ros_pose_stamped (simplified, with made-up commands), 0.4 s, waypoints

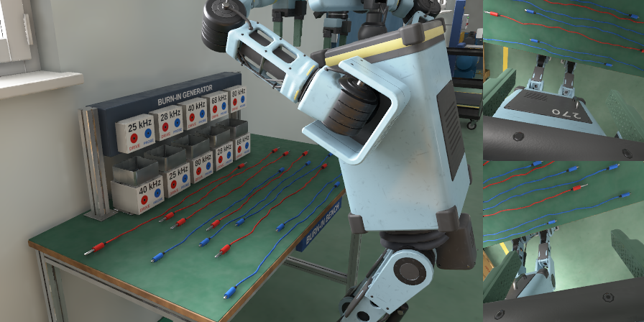R 287 -340 443, 2 1 -100, -7 -100 -1, 110. L 299 4 507, 0 0 -100, 0 -100 0, 110. Base. Camera -240 1129 624, 49 -80 -35, -85 -52 0
right_pose: {position: {x: 0.2870, y: -0.3396, z: 0.4427}, orientation: {x: -0.999, y: 0.036, z: -0.010, w: 0.006}}
right_gripper: {position: 0.1100}
left_pose: {position: {x: 0.2992, y: 0.0035, z: 0.5068}, orientation: {x: 1.000, y: 0.000, z: 0.001, w: 0.001}}
left_gripper: {position: 0.1100}
base: {forward: 0.0000, left: 0.0000, turn_left: 0.000}

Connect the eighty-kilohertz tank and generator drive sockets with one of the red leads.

right_pose: {position: {x: 0.2932, y: -0.3922, z: 0.3869}, orientation: {x: -0.979, y: 0.192, z: -0.032, w: 0.064}}
left_pose: {position: {x: 0.2991, y: 0.0033, z: 0.5071}, orientation: {x: 1.000, y: 0.000, z: 0.001, w: 0.001}}
base: {forward: -0.0001, left: 0.0000, turn_left: 0.000}
